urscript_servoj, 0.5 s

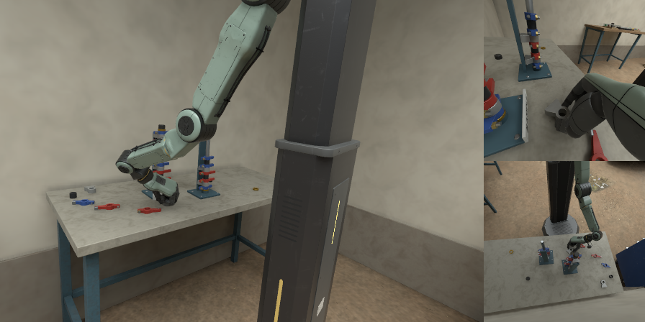R joints -7 21 45 -40 -90 165, 545 -118 760, 30 -36 -88, -76 -65 0, 13, tips 19 34 148, 20 80 150, 8 52 87, -14 49 77. Torso joints 773. Base. Camera -320 626 1205, 54 -81 -21, -82 -57 9
servoj([-0.1187, 0.3719, 0.7934, -0.6998, -1.5630, 2.8787])
rq_move(225)
set_thumb([0.019, 0.034, 0.148])
set_index([0.020, 0.080, 0.150])
set_middle([0.008, 0.052, 0.087])
set_ring([-0.014, 0.049, 0.077])
set_torso([0.773])
set_base([0.000, 0.000, 0.0000])

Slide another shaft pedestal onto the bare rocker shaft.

servoj([-0.1189, 0.3303, 0.9356, -0.7018, -1.6399, 2.8141])
rq_move(255)
set_thumb([0.022, 0.061, 0.139])
set_index([0.025, 0.052, 0.140])
set_middle([0.008, 0.052, 0.080])
set_ring([-0.013, 0.050, 0.071])
set_base([0.000, 0.000, -0.0005])
